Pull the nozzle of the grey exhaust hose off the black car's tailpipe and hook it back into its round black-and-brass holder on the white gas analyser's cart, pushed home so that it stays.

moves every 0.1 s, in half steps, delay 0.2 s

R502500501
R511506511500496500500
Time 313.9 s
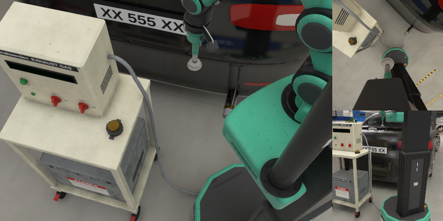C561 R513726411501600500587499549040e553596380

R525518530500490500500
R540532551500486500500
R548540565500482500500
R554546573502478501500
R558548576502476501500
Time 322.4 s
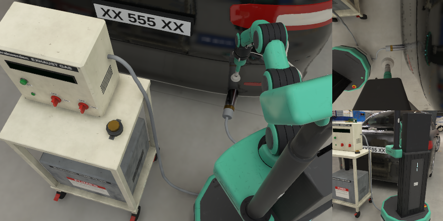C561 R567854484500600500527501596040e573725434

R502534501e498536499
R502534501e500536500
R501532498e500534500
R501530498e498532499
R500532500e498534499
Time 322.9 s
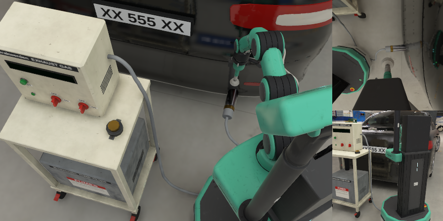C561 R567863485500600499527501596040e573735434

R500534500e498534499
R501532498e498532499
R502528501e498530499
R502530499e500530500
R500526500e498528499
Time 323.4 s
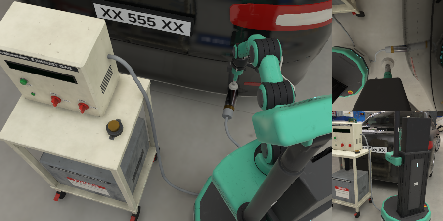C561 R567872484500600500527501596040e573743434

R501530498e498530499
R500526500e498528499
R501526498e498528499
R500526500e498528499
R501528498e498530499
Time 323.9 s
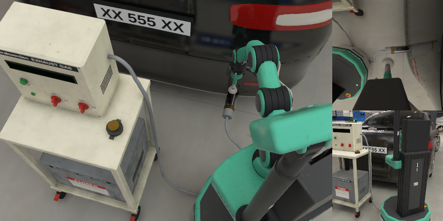C561 R567880485500600500527501596040e573751434

R502530501e500532500
R502530501e500532500
R501530498e498530499
R500528500e498530499
R501530498e498530499
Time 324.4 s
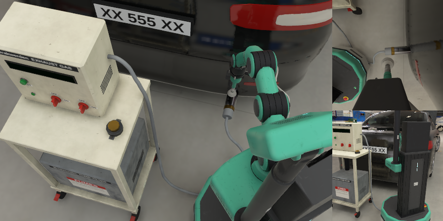C561 R567888485500600499527501596040e573759434

R500528500e498530499
R500528500e498530499
R500528500e498530499
R500528500e500528500
R502524499e500526500
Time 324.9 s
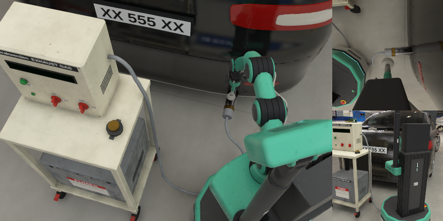C561 R567896485500600499527501596040e573767434

R502524501e500526500
R501522498e498524499
R500516500e499520498
R500508500e499512498
Re499504498
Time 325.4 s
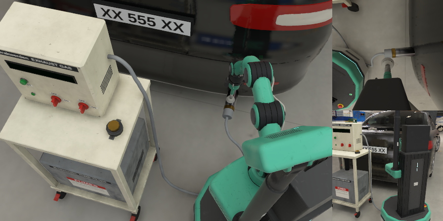C561 R567903484500600500527501596040e573773434

hold
R501500498
hold
R501502498
R502518499
R505540497
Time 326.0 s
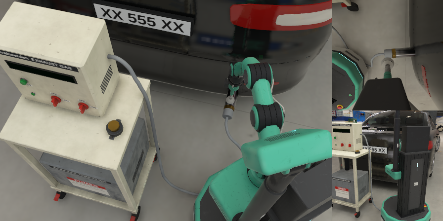C561 R567903484500600500527501596040e573774434

R505560495500498500500
R505568497
R505570497502498499500
R504568499
R502560499
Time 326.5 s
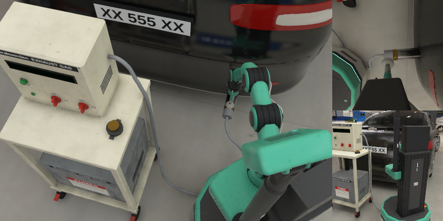C561 R568919484500600499526501597040e573787436

R501550498
R500536500
R500528500
R500514500
hold
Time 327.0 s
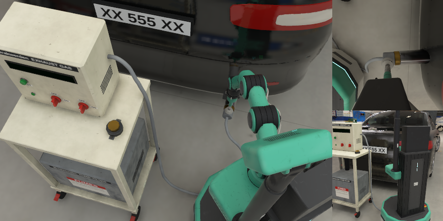C561 R568931484500600500526500597040e573799437

hold
hold
R500506500
R502512501
R502516501
R501514502
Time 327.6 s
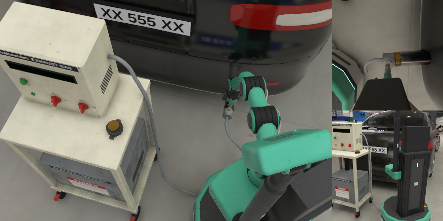C561 R568933484500600500526500597040e573801437

R501518498
R500516500
R500512500
R500508500
hold
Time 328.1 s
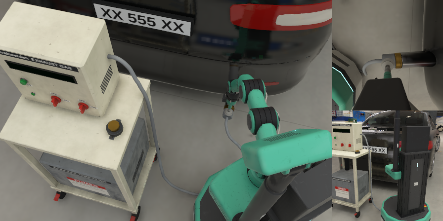C561 R568937484500600500526500597040e573805437

hold
R500500500500500500460
hold
hold
hold
hold
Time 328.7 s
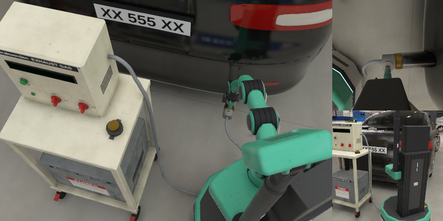C561 R568938484500600500526500597000e573805436

hold
hold
hold
hold
hold
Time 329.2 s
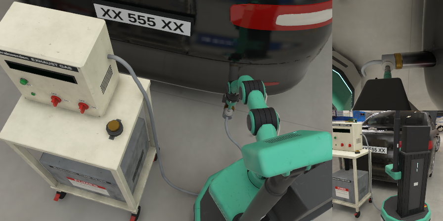C561 R568938484500600502526498597000e573805436

hold
R500502494
R497504487
R497504487496500501500
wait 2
R497506481
R494508476
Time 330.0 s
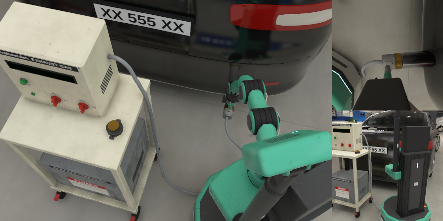C561 R568938484500600503526497596000e573805436

R494510469
R493510465
R494508463
R495498480
R494496476
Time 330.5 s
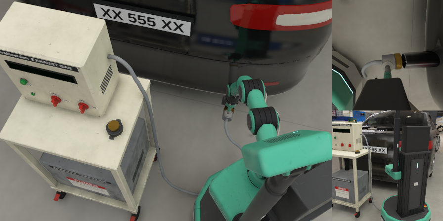C561 R567939479500600501526499597000e571803436

R494492471
R493480473
R492474475
R496480486
R500494494
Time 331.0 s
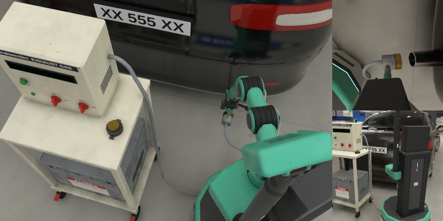C561 R565935472500600502526498597000e570795436

hold
R500500500496500501500
hold
R500500500496502501500
hold
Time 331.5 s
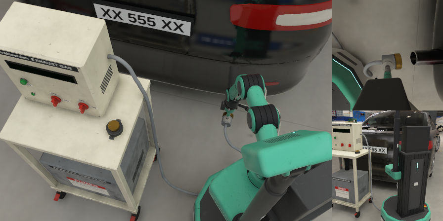C561 R565934471500600501526499597000e570794436

hold
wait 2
R499502502
hold
hold
R500502500
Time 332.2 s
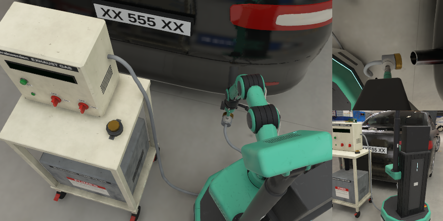C561 R565934471500600500526500596000e570795436

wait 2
R488482484498504501500
R474462466498510501500
R461444454499514502500
R453438445498516501500
R444434439496518501500
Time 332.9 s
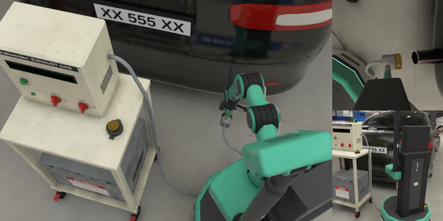C561 R561929466500600501531499595000e566786434

R442434434495520503500
R439432435495522503500
R437432437493522504500
R437432437493522504500
R439432437493522504500
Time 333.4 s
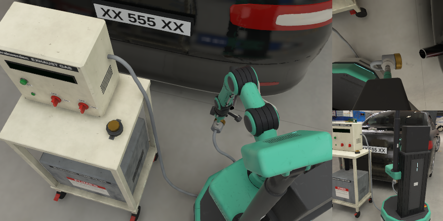C561 R546911449499600505546496589000e554765423

R438428439493522504500
R436426439495524505500
R436424440494524507500
R440424440494522507500
R442422440494524507500
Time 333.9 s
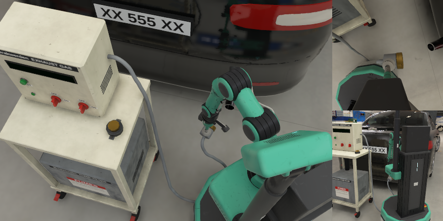C561 R530893431498600505561497579000e545748407

R445422437498520506500
R446422435500518506500
R450422434498518506500
R451420437496520507500
R453418437496518507500
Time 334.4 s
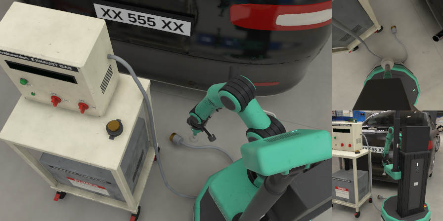C561 R515873415494600506575500566000e547732386

R453416439496518507500
R455416440496516507500
R455416440495516509500
R457416440495516509500
R456414442495516509500
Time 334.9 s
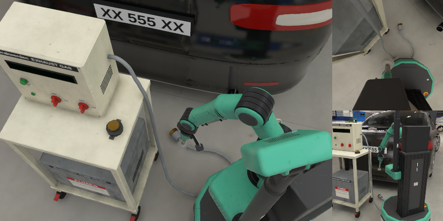C561 R502851399489599507585506553000e558722370

R455412444495514511500
R457412446495514511500
R457410446495514511500
R454410448492514512500
R454410448492514514500
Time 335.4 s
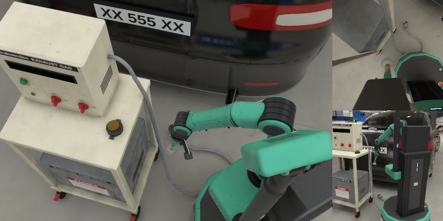C561 R490828383481598506590515540000e570718361

R454410450492514514500
R453410452491512516500
R448412454491512518500
R446412456490512520500
R444412462490512522500
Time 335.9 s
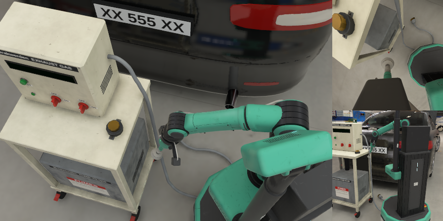C561 R477804370468595504592530527000e576717359

R441412467489512524500
R435414473488512528500
R431420481489512532500
R429426493490512537500
R432438506492512537500
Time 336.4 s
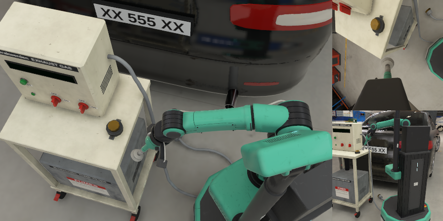C561 R461781361449586501585551513000e576717359

R438452522494512538500
R443466532496512538500
R453476543497512539500
R461484549501510540500
R472492556503512540500
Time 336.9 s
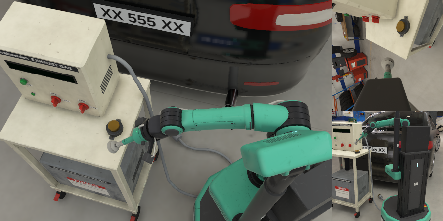C561 R443768365424564503565576501000e575717359

R479500561504512538500
R489504561504512538500
R501508565504512538500
R515510566506514539500
R523510560506512537500
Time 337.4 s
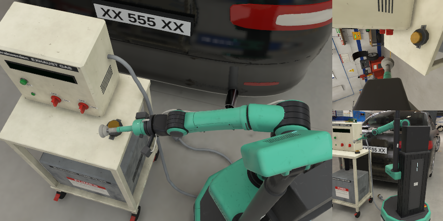C561 R437768379407535513535594498000e575718360

R528510549505512533500
R528510539505510528500
R527506528504508524500
R526504520501506517500
R516500511
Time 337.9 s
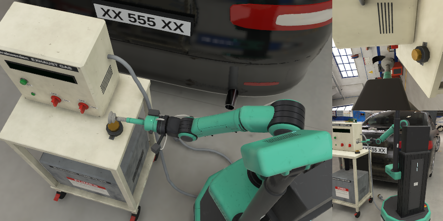C561 R443771392403506523506600500000e571719361

R507498504501500504500
R502498501
hold
R504502499501500498540
R521516493507500496500
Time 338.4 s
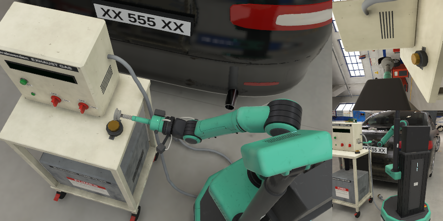C561 R446772393403500524500600501000e571720361

R539532486515500492500
R551548481521498485500
R553560480524498480500
R549570481525496476500
R545576481524494474500
